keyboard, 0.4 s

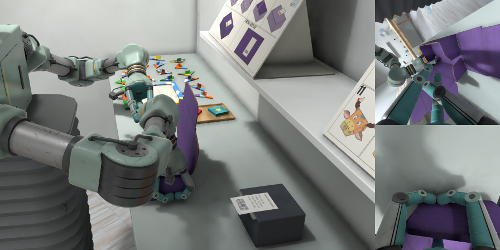R -30 622 837, 14 99 0, -91 13 40, 9, tips 0 -12 131, 9 3 129, -14 9 131. L -133 510 1076, 15 54 -83, -16 84 52, 30, tips 0 -34 130, 13 -13 156, -15 -8 155. Base. Camera 1386, 0 44 90, 100 -1 0

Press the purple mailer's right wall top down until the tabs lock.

R> x9 L> d18 f11 w6 k13 q15 j31
